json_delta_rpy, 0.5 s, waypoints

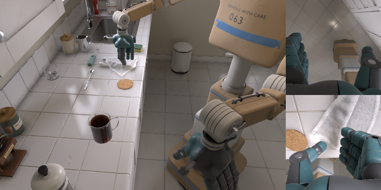R 345 -587 87, -3 -1 -100, -73 -69 3, 37, tips 0 -33 180, 43 30 184, 14 30 184, -14 30 184, -43 30 184. L 653 241 181, 0 0 -100, 0 -100 0, 156, tips 0 97 180, 43 -93 183, 14 -93 183, -14 -93 183, -43 -93 183. Camera 999 372 817, -48 -57 -67, -76 65 0

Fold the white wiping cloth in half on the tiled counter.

{"right": {"position": {"x": 55.7, "y": 34.0, "z": -7.4}, "rotation": {"roll": -0.6, "pitch": 0.3, "yaw": 5.4}, "grip": 0.25, "thumb": {"thumb_x": 0.0, "thumb_y": -1.0, "thumb_z": -0.2}, "index": {"index_x": 0.0, "index_y": -0.1, "index_z": 0.0}, "middle": {"middle_x": 0.0, "middle_y": 0.7, "middle_z": -0.1}, "ring": {"ring_x": 0.0, "ring_y": 0.7, "ring_z": -0.1}, "little": {"little_x": 0.0, "little_y": -0.1, "little_z": 0.0}}, "left": {"position": {"x": -0.2, "y": 0.3, "z": -0.1}, "rotation": {"roll": 0.0, "pitch": 0.1, "yaw": 0.0}}}
